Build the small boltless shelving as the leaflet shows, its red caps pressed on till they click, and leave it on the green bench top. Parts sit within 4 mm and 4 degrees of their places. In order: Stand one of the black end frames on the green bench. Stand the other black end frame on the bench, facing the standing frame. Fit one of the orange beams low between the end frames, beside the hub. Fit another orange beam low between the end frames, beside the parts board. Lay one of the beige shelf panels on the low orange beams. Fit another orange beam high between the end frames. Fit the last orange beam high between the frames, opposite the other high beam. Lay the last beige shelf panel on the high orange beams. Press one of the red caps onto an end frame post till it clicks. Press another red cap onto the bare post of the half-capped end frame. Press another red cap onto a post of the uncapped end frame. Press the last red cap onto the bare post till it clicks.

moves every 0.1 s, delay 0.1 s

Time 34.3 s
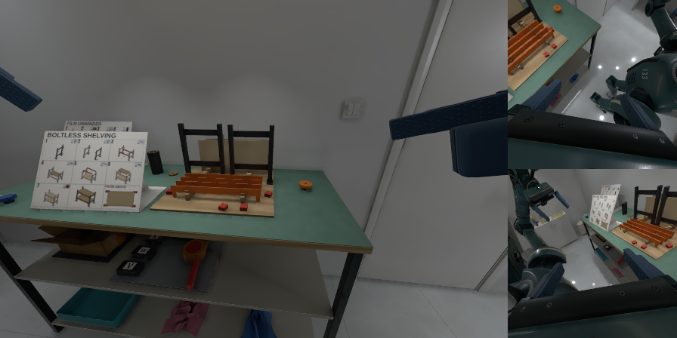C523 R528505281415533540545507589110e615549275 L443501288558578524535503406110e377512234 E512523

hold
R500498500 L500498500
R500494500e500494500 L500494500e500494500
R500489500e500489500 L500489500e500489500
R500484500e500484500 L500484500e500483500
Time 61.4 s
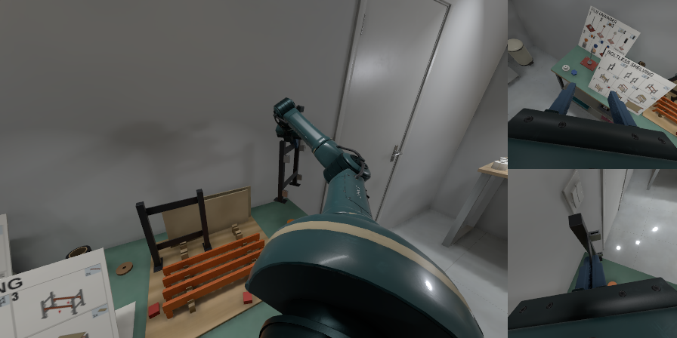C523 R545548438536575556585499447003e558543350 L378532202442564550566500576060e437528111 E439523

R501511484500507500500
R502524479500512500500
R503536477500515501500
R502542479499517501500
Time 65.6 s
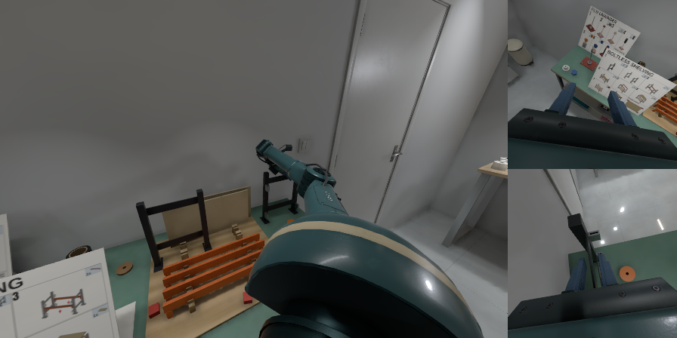C523 R542588439558576530544502410024e542555356 L378532202442564550566500576060e437528112 E439523

R485472492500497500500
R493461493500493499500
R509460495501489499520
R524469495501485500500
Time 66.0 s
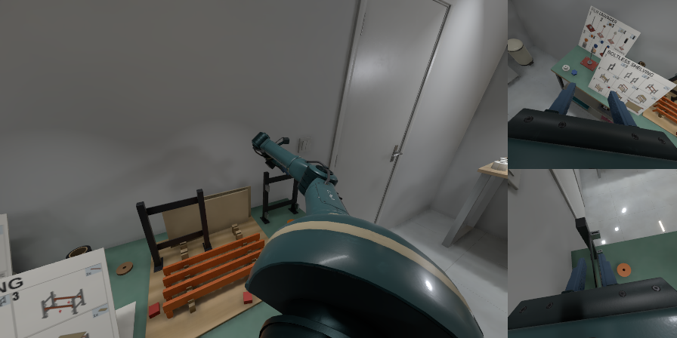C523 R537578436557575533548502412024e544552355 L378532202442564550566500576060e437528112 E439523

R517481488500483500500
R490491475500482499500
R466500467500481499500e529479482
R459504465500480499500e521488486
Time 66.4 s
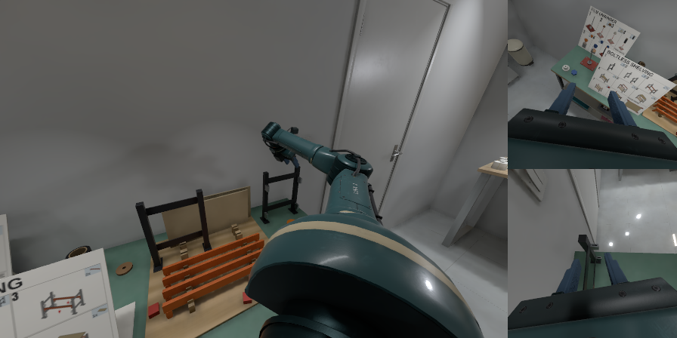C523 R541568431548574546567503426044e561542348 L378532202442564550566500576060e437528112 E439523

R460505468499480500500e515492489
R461505471499481500500
R460505472500481500500
R460504472501481500500
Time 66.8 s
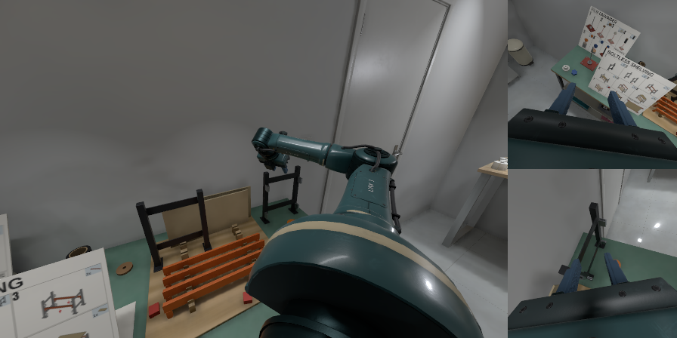C523 R525570417534573559585501448044e568537344 L378532202442564550566500576060e437528112 E439523

R461504472500480500500
R461505473500480500500
R461505473500480501500
R460504472500480500500
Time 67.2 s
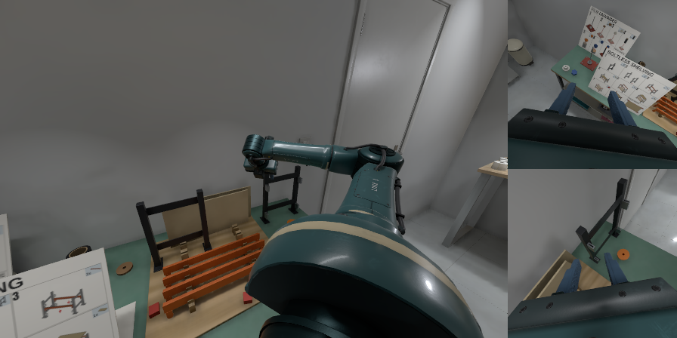C523 R508571405517572567597501474044e570536342 L378532202442564550566500576060e437528112 E439523

R460504471501481500500
R458505470501481500500
R457505469500480500500
R455506468500480500500
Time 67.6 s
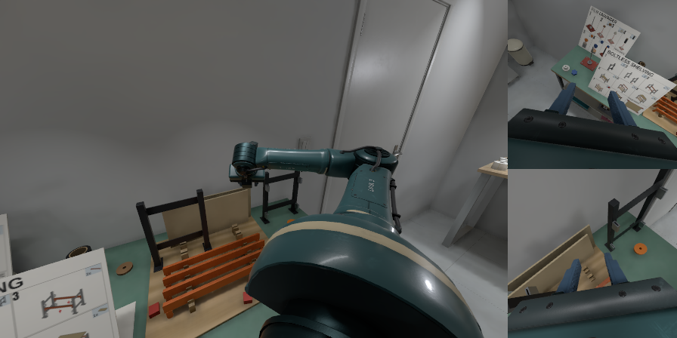C523 R491573392497571570600501503044e567538344 L378532202442564550566500576060e437528112 E439523

R453508468501481501500
R451510468501482501500
R451513472500483500500
R452517478500485500500
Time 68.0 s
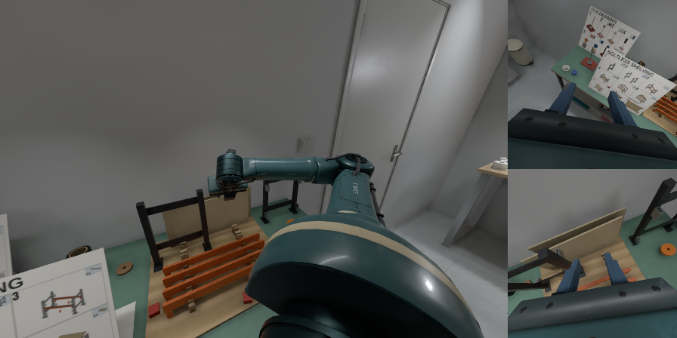C523 R472576378478570568595501530044e559544350 L378532202442564550566500576060e437528112 E439523

R461519489501489501500
R475519501501493501500
R489514507
R496506505500499500500
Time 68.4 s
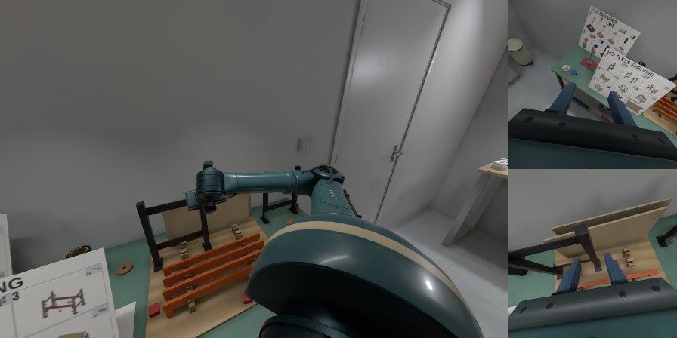C523 R456583373467570564589501545044e547554354 L378532202442564550566500576060e437528112 E439523

hold
hold
hold
R497504506
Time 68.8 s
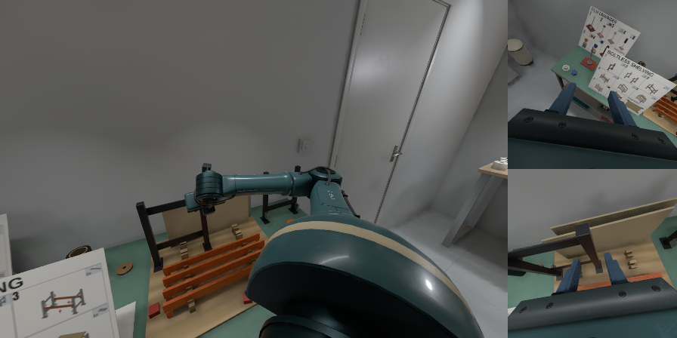C523 R455585374466570563589501546044e547554354 L378532202442564550566500576060e437528112 E439523

R494509511499499501500
R492514514
R493516514
R493516513e494504501
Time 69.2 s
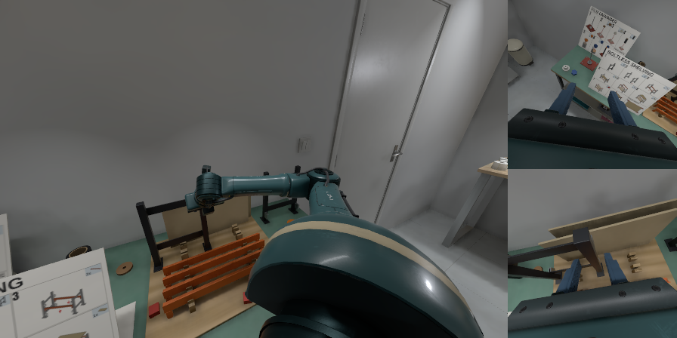C523 R452589379465570562588502547044e546555354 L378532202442564550566500576060e437528112 E439523

R494514512e495502501
R495511510
R497508507
R498504504
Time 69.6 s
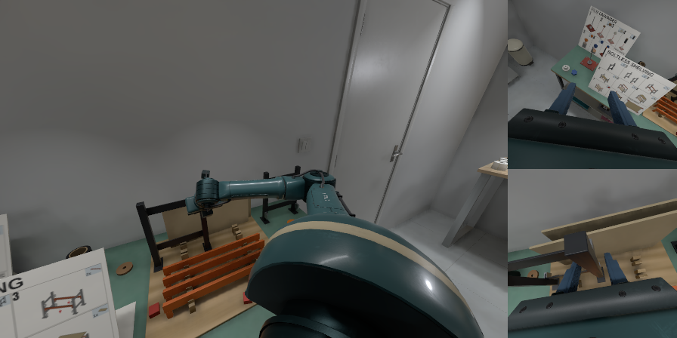C523 R450595383465570562588502547044e544557355 L378533202442564550566500576060e437528112 E439523

hold
hold
R500500500501500500460
R500500500500500500460
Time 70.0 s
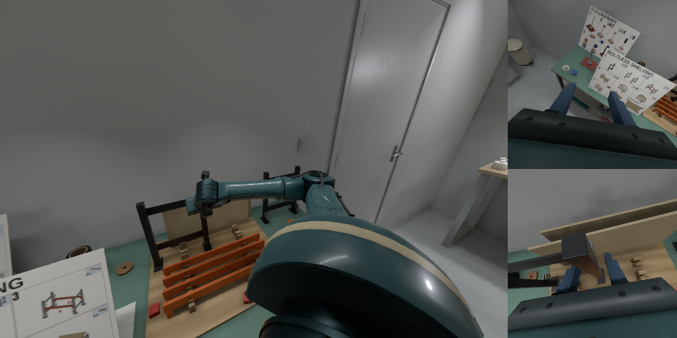C523 R449595384465570563588502547044e544557355 L378532202442564550566500576060e437528112 E439523

R500500500500500500460
R500499500500500500467
hold
hold
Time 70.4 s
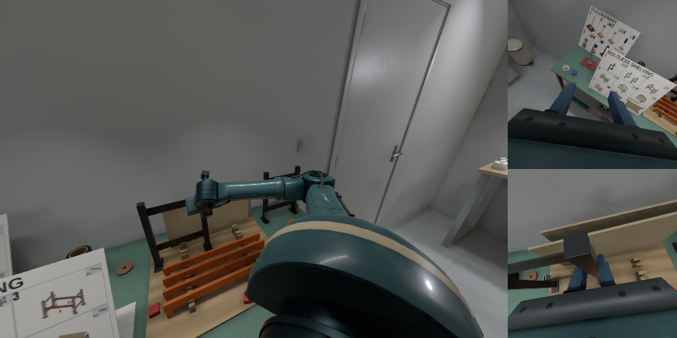C523 R449595384465570563588501547020e544557355 L378533202442564550566500576060e437528112 E439523

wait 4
R500500501
hold
hold
hold
R500488500500499502500
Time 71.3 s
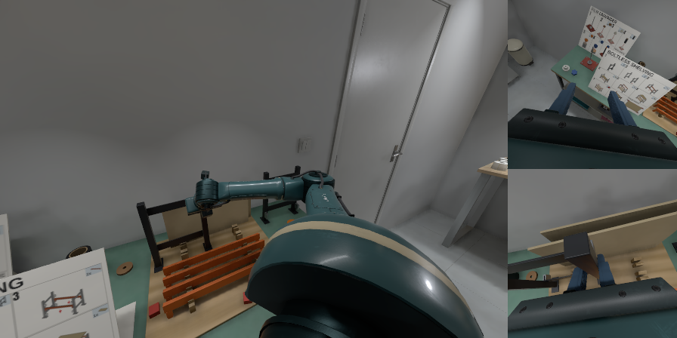C523 R449595384465570563588501547020e544558355 L378533202442564550566500576060e437528112 E439523

R500474500499497502500
R499457498499492503500
R502450495499488503500
R505449494500486503500
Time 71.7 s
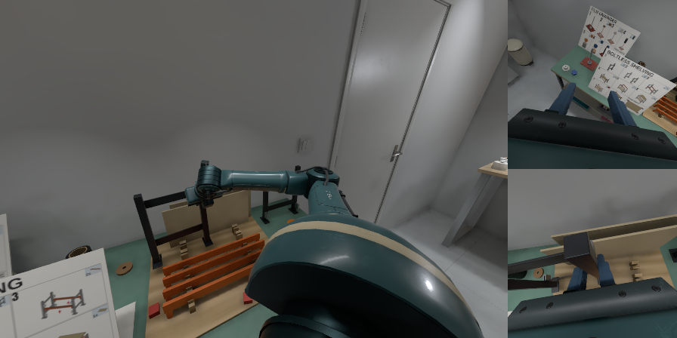C523 R450584383460571559584502554020e546555355 L378532202442564550566500576060e437528111 E439523

R509454493500485503500
R518461489500484503500
R526468486500485502500
R529479485500489502500
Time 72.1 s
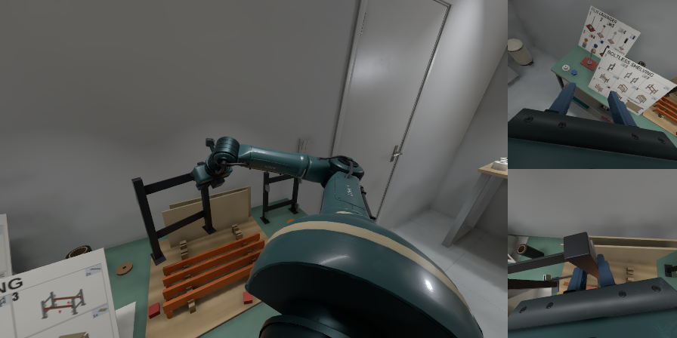C523 R456567380447570547568502573020e556546351 L378533202442564550566500576060e437528111 E439523

R525491487499494502500e533480477
R515499492e520489485
R505499497499499501500e508497494
hold
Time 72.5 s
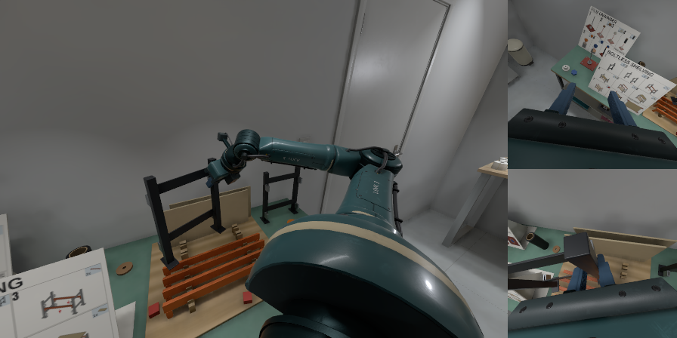C523 R464563376443570543562502579020e569537343 L378532202442564550566500576060e437528112 E439523

R500499500498500502500
hold
hold
R500498499498500502500 B499500499
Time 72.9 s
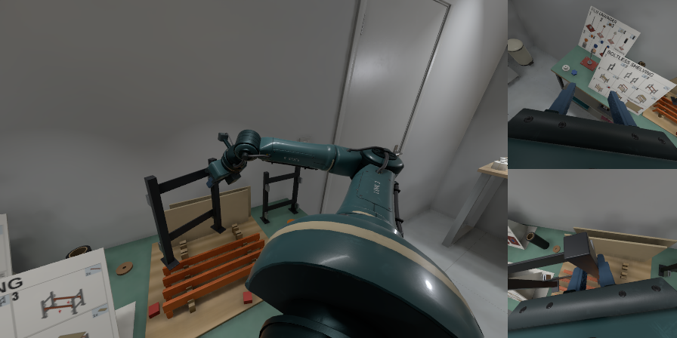C523 R464564376442570543561503579020e570537342 L378532202442564550566500576060e437528111 E439523

B496498490
B491496474
B485494456
B479493443
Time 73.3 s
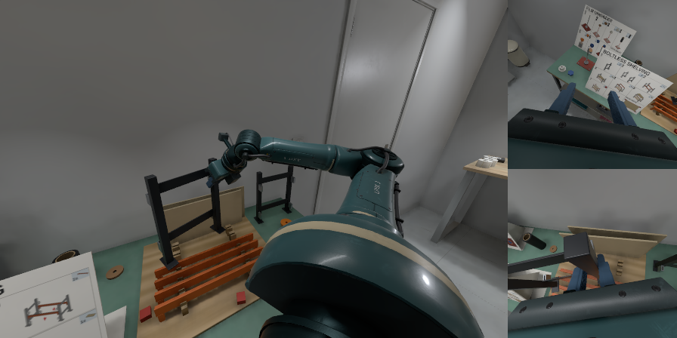C523 R464564376442570542562503579020e567537344 L378533202442564550566500575060e439528111 E439523

B476491435
B476491434
B478492439
B482494450
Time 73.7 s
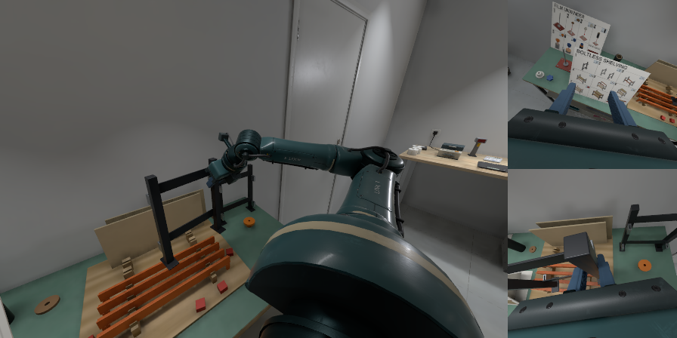C523 R464564376442570542561504579020e566537344 L378532202442564550566500576060e438528110 E439523

B487496466
B494498484
B497497488
B494494477
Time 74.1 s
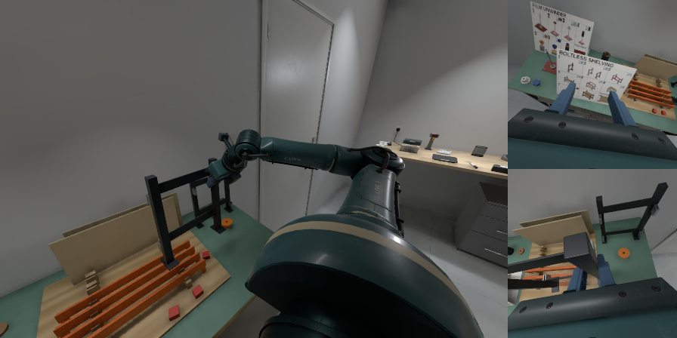C523 R464564376442570542561504579020e569537342 L378532202442564550565500576060e437528111 E439523

B488490459
B482486444
B479484435
B479484434
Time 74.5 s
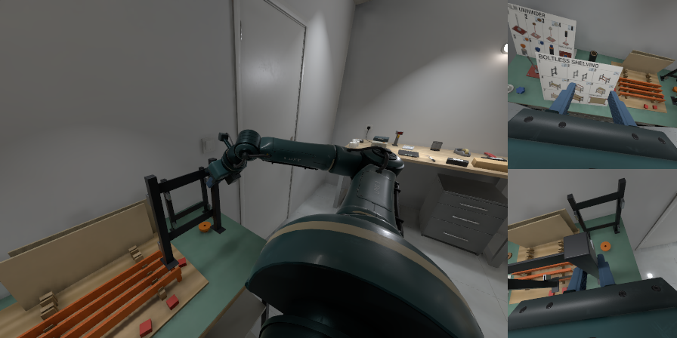C523 R464564376442570542562504579020e565537344 L378532202442564550566500575060e439528109 E439523

B481486439
B485488450
B490492465
B495496484
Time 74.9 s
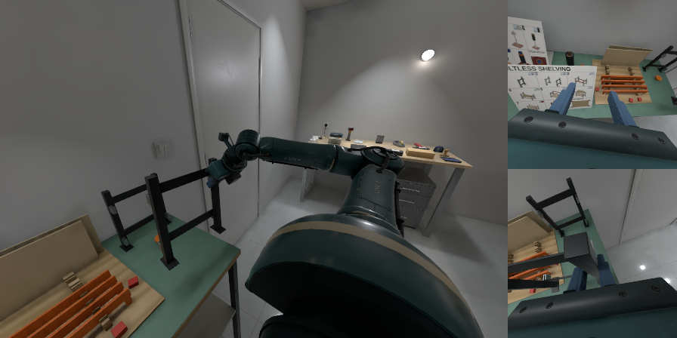C523 R464564376442570542561504579020e567537343 L378532202442564550565500576060e438528110 E439523

hold
hold
hold
hold
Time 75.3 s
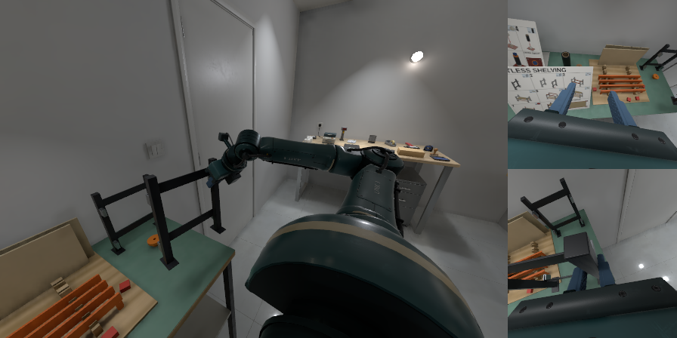C523 R464564376442570542562503579020e570537342 L378532202442564550566500576060e437528112 E439523

hold
hold
hold
R509506495499498501500
R517515490499495501500
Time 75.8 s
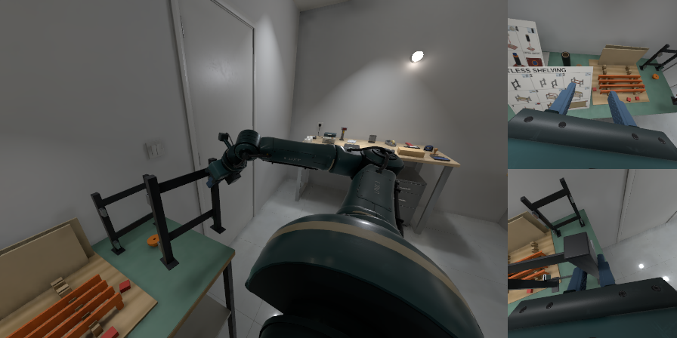C523 R464564376442570542561504579020e570537342 L378532202442564550566500576060e437528112 E439523

R522527485500490500500
R520535485501488500500
R506541493501491500500
R489541502499495501500
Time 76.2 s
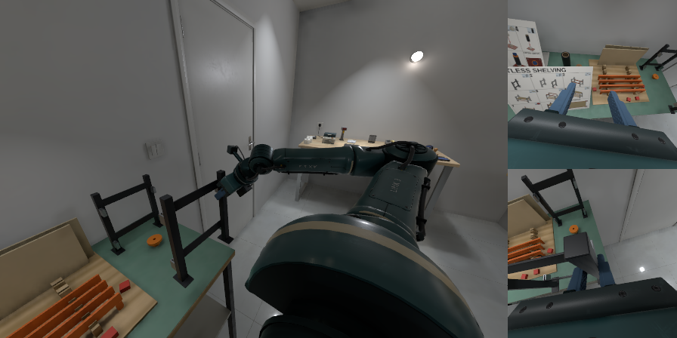C523 R472575371438569536551501586020e579531333 L378532202442564550566500576060e437528112 E439523

R476538507498497501500
R474532509
R480524506
R489517503
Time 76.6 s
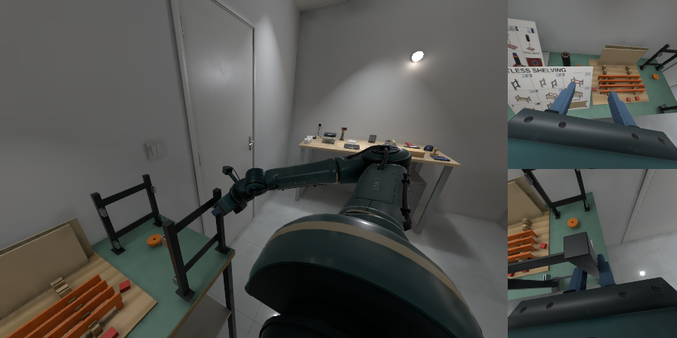C523 R464591374436569534547500588020e572536341 L378532202442564550566500576060e437528111 E439523

R495508500
hold
R500498498498500501500
R500498499
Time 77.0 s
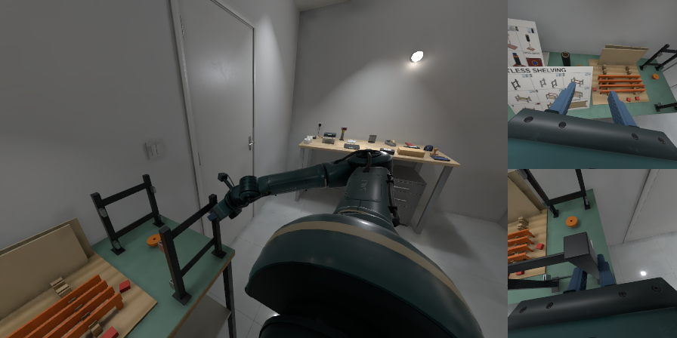C523 R461596375436569533547500589020e568539344 L378532202442564550566500576060e437528111 E439523

hold
R500499499
R501501498
R502504498
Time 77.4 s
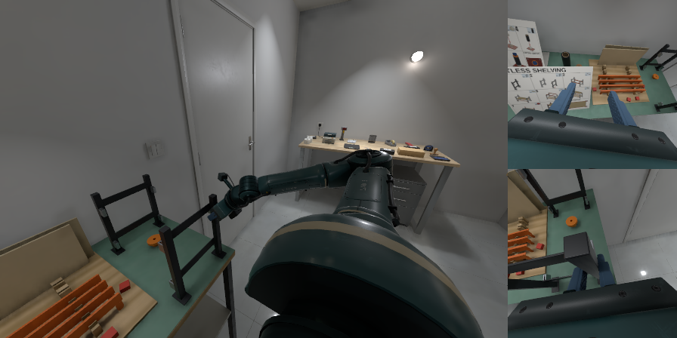C523 R461596375436569533547500588020e568539344 L378532202442564550566500576060e437528111 E439523

R501504498
R501503499
hold
hold
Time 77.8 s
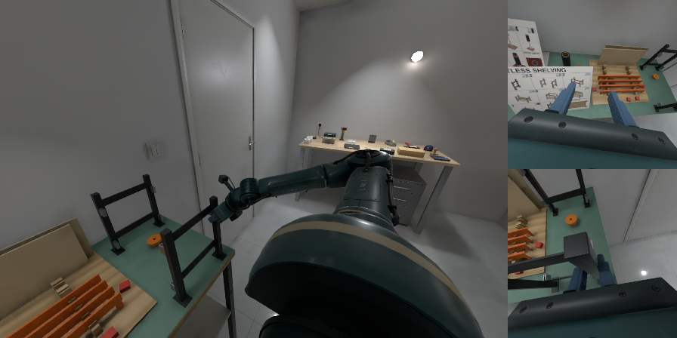C523 R462598375436569533547501588020e568539344 L378532202442564550566500576060e437528112 E439523

hold
E502500
E518500
E547500
E581500
E609500
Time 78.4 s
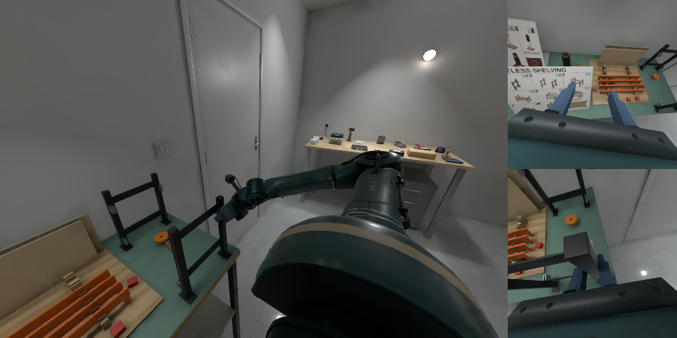C523 R471598377438569537552501585020e575539339 L377532210445564554570500571060e430528116 E443523

E623500
E618500
R500500499499500501500 E595500
E560500
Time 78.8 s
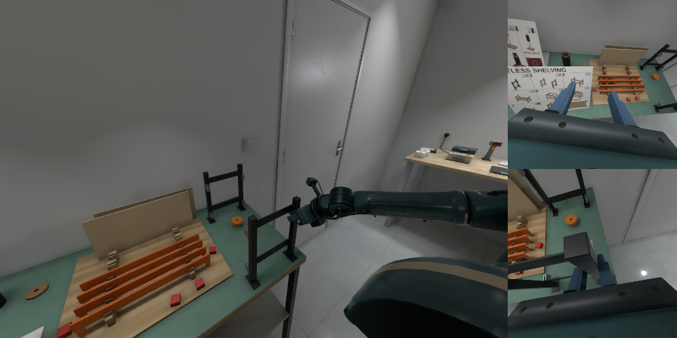C523 R542598374462569561585501552020e618539293 L383532269476564573595500531060e387528161 E470523

hold
hold
hold
hold
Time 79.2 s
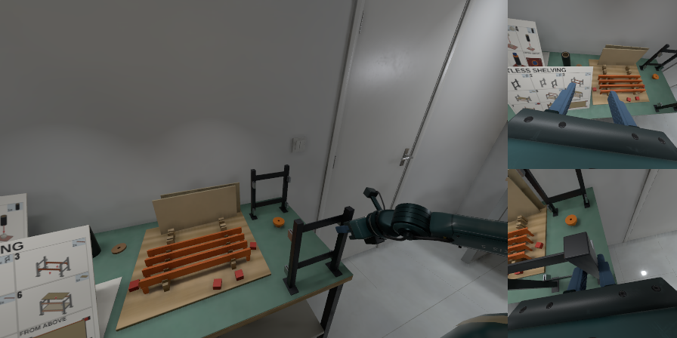C523 R571598363475569568594501534020e629539268 L393532292491564576599500511060e375528185 E482523

hold
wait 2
Le496508506
Le492516512
R499500500 Le492517513
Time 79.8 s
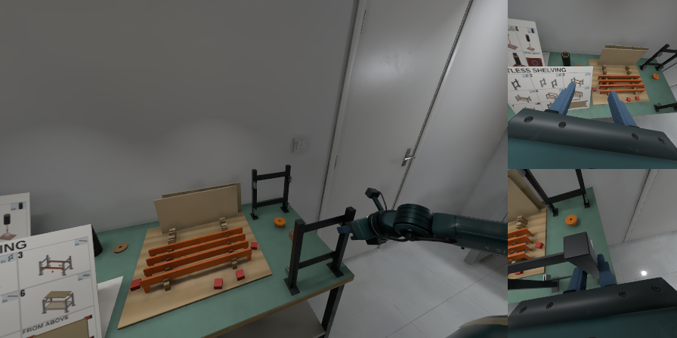C523 R572598363475569568594501533020e629539268 L394532292492564576599500511060e375529187 E482523

Le494514510
hold
Le497507505
hold
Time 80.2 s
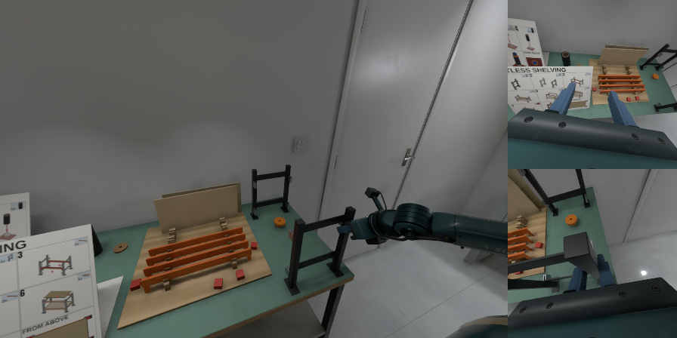C523 R572598363475569568594501533020e629539268 L394532292492564576599500511060e372535191 E482523

Le497508505
hold
hold
Le499502503
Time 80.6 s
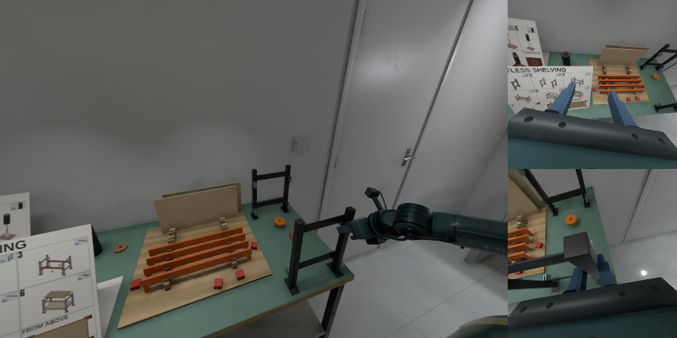C523 R572598363475569568594501533020e629539268 L394532292492564576599500511060e371538193 E482523

hold
L499501500
Le498504504
hold
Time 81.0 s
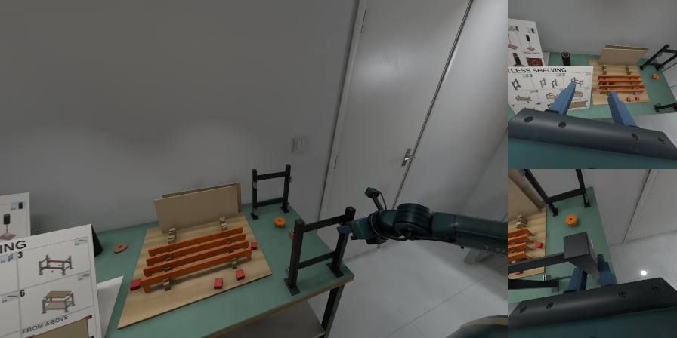C523 R572598363475569568594501533020e629539268 L394532292492564576599500511060e371538194 E482523

hold
hold
L500499499
Le499502503
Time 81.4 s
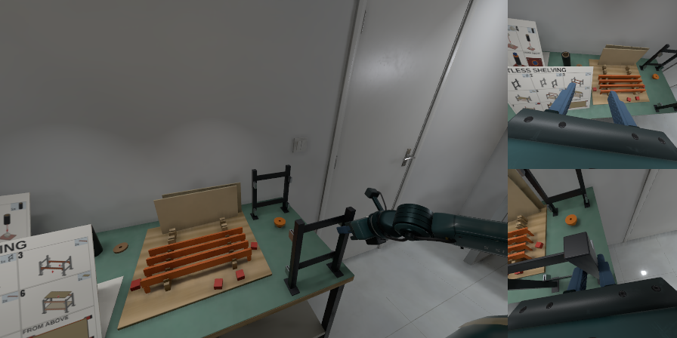C523 R572598363475569568594501533020e629539268 L394532292492564576599500511060e370539195 E482523

hold
L499501500500499500500
Le499502502
hold
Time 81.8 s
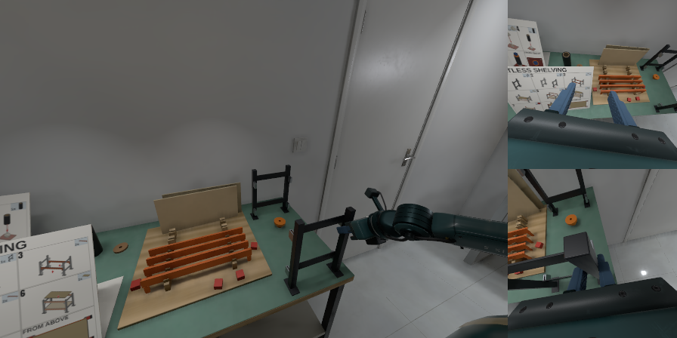C523 R572598363475569568594501533020e629539268 L393532292491564576599500511060e370540195 E482523

hold
Le499500501
hold
hold
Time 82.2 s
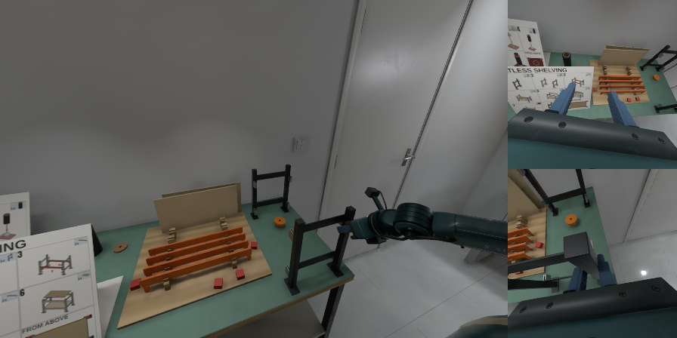C523 R572597363475569568594501533020e629539268 L393532292491564576599500511060e370540196 E482523

hold
R500499500
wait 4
R500499499
hold
hold
R500499500499500502520
R500500500500500500500
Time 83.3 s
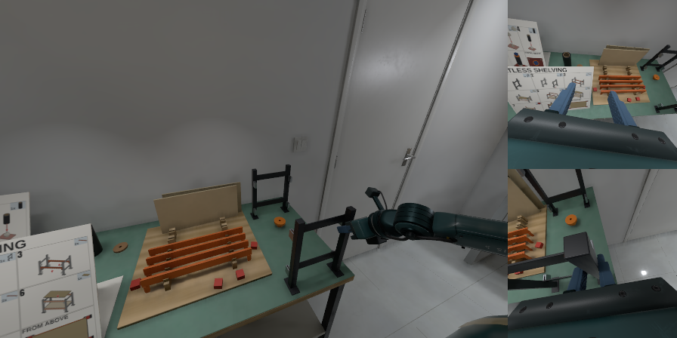C523 R572597362475569568594501533020e629539267 L393532292491564576599500511060e370540196 E482523

hold
hold
hold
hold
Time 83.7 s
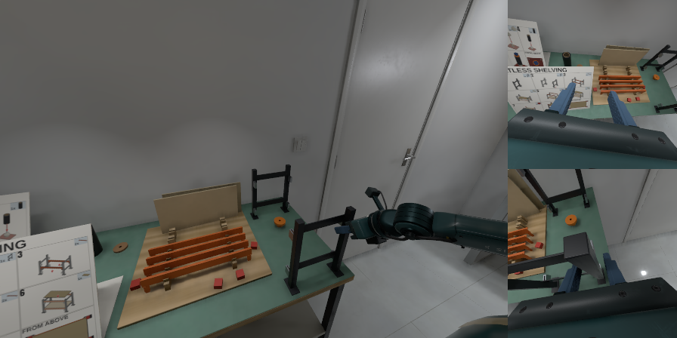C523 R572597363476569568594501533040e629539268 L394532292491564576599500511060e370540196 E482523

L500500500500500500468
R502495495500500499500 L503504508
R505486486500500498500 L506511520
R508474477501499498500 L511519531499504500500e499487515
R509465470501498499500 L515525539499508500500e499484518
